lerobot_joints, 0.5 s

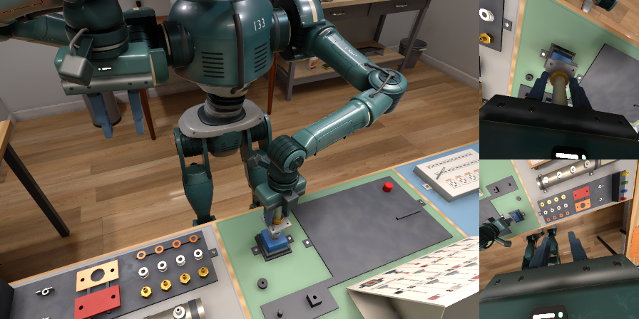R joints 139 53 -112 100 -61 106 48, 402 -286 1268, -1 -5 -100, -7 -100 5, 36. L joints 79 14 -95 91 -100 83 -91, 427 -3 938, -1 0 -100, -18 98 0, 43. Torso joints 473. Base. Camera 812 -243 1539, -69 25 -68, 34 94 0
{"right_j1.pos": 139.3, "right_j2.pos": 53.3, "right_j3.pos": -112.0, "right_j4.pos": 100.0, "right_j5.pos": -60.8, "right_j6.pos": 105.9, "right_j7.pos": 48.4, "right_grip.pos": 32, "left_j1.pos": 79.3, "left_j2.pos": 13.8, "left_j3.pos": -95.3, "left_j4.pos": 91.1, "left_j5.pos": -100.4, "left_j6.pos": 82.6, "left_j7.pos": -91.4, "left_grip.pos": 39, "t1.pos": 472.9, "forward.pos": 0.0, "left.pos": 0.0, "turn_left.pos": 0.0}

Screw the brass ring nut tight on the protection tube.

{"right_j1.pos": 139.3, "right_j2.pos": 53.3, "right_j3.pos": -112.0, "right_j4.pos": 100.0, "right_j5.pos": -60.8, "right_j6.pos": 105.9, "right_j7.pos": 48.4, "right_grip.pos": 32, "left_j1.pos": 76.3, "left_j2.pos": 14.3, "left_j3.pos": -91.8, "left_j4.pos": 91.6, "left_j5.pos": -103.2, "left_j6.pos": 85.1, "left_j7.pos": -30.3, "left_grip.pos": 39, "t1.pos": 472.9, "forward.pos": -0.1, "left.pos": 0.0, "turn_left.pos": 0.0}
